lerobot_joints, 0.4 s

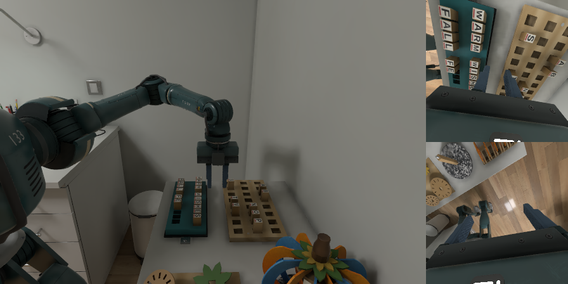R joints 163 57 -135 95 -55 108 -152, 373 -361 290, 0 0 -100, 0 -100 0, 110. L joints 119 63 -118 104 -78 85 -38, 443 331 67, 1 -1 -100, 97 26 0, 32. Torso joints 264. Base. Camera 564 -266 432, -20 91 -36, 97 22 1
{"right_j1.pos": 162.9, "right_j2.pos": 56.7, "right_j3.pos": -135.3, "right_j4.pos": 94.6, "right_j5.pos": -54.6, "right_j6.pos": 108.0, "right_j7.pos": -151.6, "right_grip.pos": 100, "left_j1.pos": 119.3, "left_j2.pos": 63.2, "left_j3.pos": -117.7, "left_j4.pos": 103.6, "left_j5.pos": -77.6, "left_j6.pos": 85.2, "left_j7.pos": -38.4, "left_grip.pos": 29, "t1.pos": 264.3, "forward.pos": 0.0, "left.pos": 0.0, "turn_left.pos": 0.0}

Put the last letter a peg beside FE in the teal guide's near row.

{"right_j1.pos": 162.9, "right_j2.pos": 56.7, "right_j3.pos": -135.3, "right_j4.pos": 94.6, "right_j5.pos": -54.6, "right_j6.pos": 108.0, "right_j7.pos": -151.6, "right_grip.pos": 100, "left_j1.pos": 113.0, "left_j2.pos": 54.5, "left_j3.pos": -115.9, "left_j4.pos": 79.9, "left_j5.pos": -75.8, "left_j6.pos": 85.4, "left_j7.pos": -53.3, "left_grip.pos": 29, "t1.pos": 264.4, "forward.pos": 0.0, "left.pos": 0.0, "turn_left.pos": 0.0}
